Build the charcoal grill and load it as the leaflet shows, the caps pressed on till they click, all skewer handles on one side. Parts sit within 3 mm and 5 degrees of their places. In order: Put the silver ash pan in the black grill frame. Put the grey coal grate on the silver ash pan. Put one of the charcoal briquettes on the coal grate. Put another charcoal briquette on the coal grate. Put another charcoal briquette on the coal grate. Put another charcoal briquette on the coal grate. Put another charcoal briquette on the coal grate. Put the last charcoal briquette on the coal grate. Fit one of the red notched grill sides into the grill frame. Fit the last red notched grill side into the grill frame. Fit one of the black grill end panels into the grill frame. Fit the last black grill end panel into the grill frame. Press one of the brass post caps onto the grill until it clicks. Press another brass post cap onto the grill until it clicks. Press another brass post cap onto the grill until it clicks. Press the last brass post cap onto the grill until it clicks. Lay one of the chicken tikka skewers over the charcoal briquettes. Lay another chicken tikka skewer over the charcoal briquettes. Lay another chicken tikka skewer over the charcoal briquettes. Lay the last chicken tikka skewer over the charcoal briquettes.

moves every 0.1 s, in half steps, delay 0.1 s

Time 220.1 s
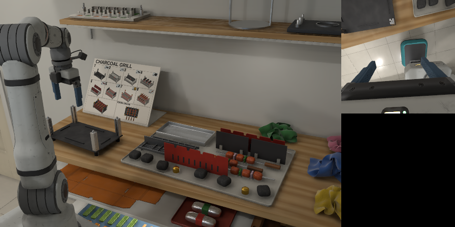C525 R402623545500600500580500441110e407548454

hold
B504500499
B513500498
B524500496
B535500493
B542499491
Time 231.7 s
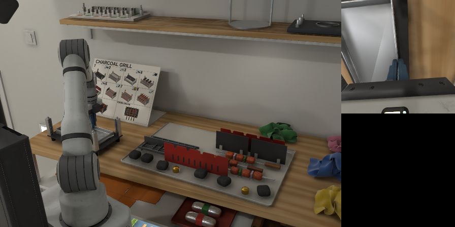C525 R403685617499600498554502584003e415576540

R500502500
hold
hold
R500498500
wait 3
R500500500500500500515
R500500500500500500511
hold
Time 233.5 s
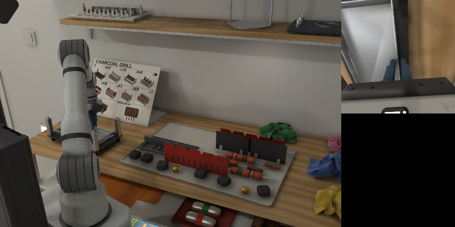C525 R403685617499600498554502584014e415576540

R549416475500498500500
R572420466
R587434458500498500500
R596450452
R602462449500498498500
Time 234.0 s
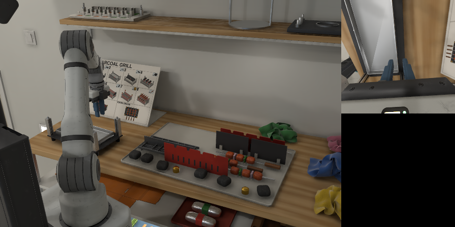C525 R416666610499600499553502585022e422566528

R606478449500498498500
R606490449
R606504449500498500500
R606514449
R606522449500498498500
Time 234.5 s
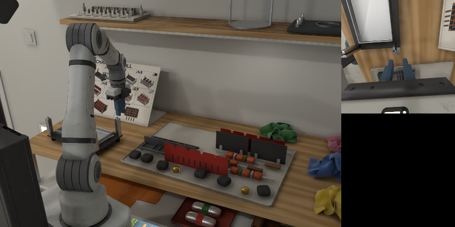C525 R442661598499600499552501586022e432559517

R606524449500498498500
R606526449500496498500
R606526449
R606528451
R602528451500498500500
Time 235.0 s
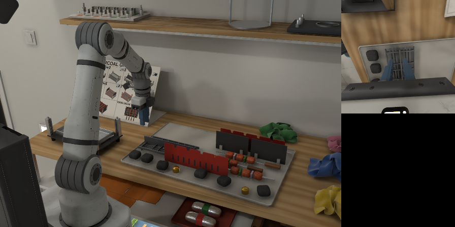C525 R469667585499600499550501587022e442558513

R587526458
R570526466
R549528477
R534528485
R517518494
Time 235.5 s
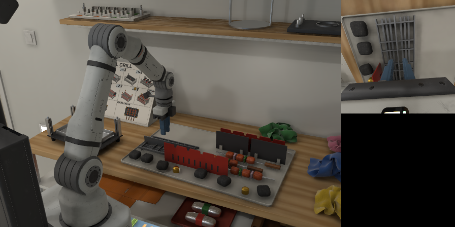C525 R489674575499600500549501587022e451560512

R506506497502500498500
hold
hold
hold
hold
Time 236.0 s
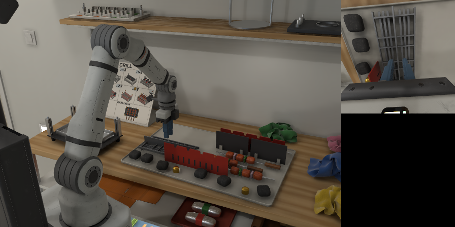C525 R491676574500600500549500587022e452560513

R498510498
R496524499
R498540498
R500546500
R500542500
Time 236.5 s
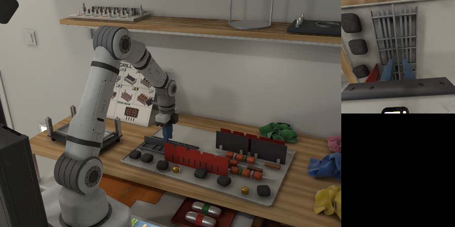C525 R491682574500600500549500587022e453562515

R500534500
R500518500500500500500
hold
hold
R500498500500500500478
hold
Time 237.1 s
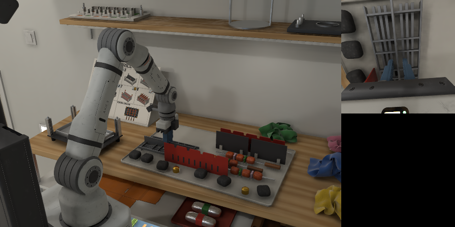C525 R491688574500600500549500587022e455564518

R500500500
hold
hold
hold
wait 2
R498476500
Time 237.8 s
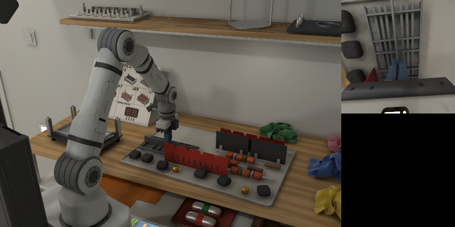C525 R491688574500600500549500587004e455564518

R496448501
R490412503
R480392505500502500500
R463388511
R442398518
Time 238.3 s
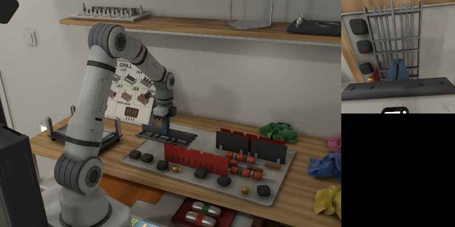C525 R488670575499600500550501587004e450559511

R419422525500502500500
R401444532
R392462535
R388472536
R386480536500502500500
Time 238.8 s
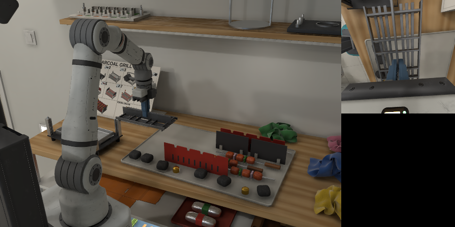C525 R466655582500600499550501586004e439554505

R386484534
R384486534
R384486534500502502500
R384488536
R384492536
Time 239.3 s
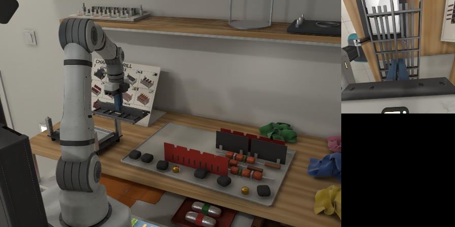C525 R437651591500600499552501585004e430554507

R384494536
R384498536
R386504536502502502500
R390516536
R405544529
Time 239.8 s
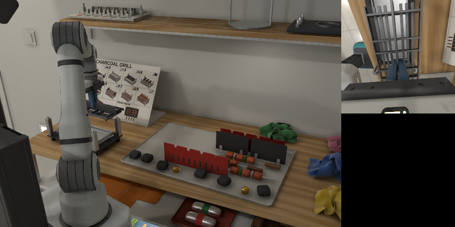C525 R409651600500600500553500585004e421557514

R425572525500502500500
R452584517
R475576510
R492560501
R500546500
